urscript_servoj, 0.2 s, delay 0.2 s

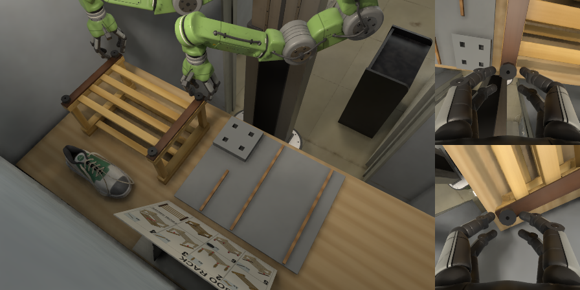R joints 46 -29 86 55 122 145 101, 343 -469 213, 0 0 -100, 91 -42 0, 41, tips 18 -28 147, 18 28 147, -18 27 146, -18 -28 147. L joints -48 -29 81 62 117 151 -96, 326 -76 214, 0 0 -100, 14 -99 0, 40, tips 19 28 147, 18 -28 147, -18 -27 147, -18 27 147. Torso joints 829. Base. Camera 822 372 1024, -38 -31 -87, -57 82 -4
servoj([0.7998, -0.5074, 1.5026, 0.9513, 2.1310, 2.5322, 1.7658]) # right
rq_move(173) # right
set_thumb([0.018, -0.028, 0.147]) # right
set_index([0.018, 0.028, 0.147]) # right
set_middle([-0.018, 0.027, 0.146]) # right
set_ring([-0.018, -0.028, 0.147]) # right
servoj([-0.8419, -0.5108, 1.4221, 1.0798, 2.0414, 2.6363, -1.6819]) # left
rq_move(175) # left
set_thumb([0.019, 0.028, 0.147]) # left
set_index([0.018, -0.028, 0.147]) # left
set_middle([-0.018, -0.027, 0.147]) # left
set_ring([-0.018, 0.027, 0.147]) # left
set_torso([0.829])
set_base([0.000, 0.000, 0.0000])

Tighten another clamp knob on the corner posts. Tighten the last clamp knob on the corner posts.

servoj([0.7722, -0.4639, 1.5014, 0.8956, 2.1599, 2.4971, 0.8850]) # right
rq_move(172) # right
set_thumb([0.018, -0.029, 0.147]) # right
set_index([0.018, 0.029, 0.147]) # right
set_middle([-0.018, 0.028, 0.146]) # right
servoj([-0.8436, -0.4275, 1.3829, 1.0322, 2.0492, 2.6317, -0.7363]) # left
rq_move(174) # left
set_thumb([0.019, 0.029, 0.147]) # left
set_ring([-0.018, 0.028, 0.147]) # left
set_base([0.000, 0.000, -0.0003])
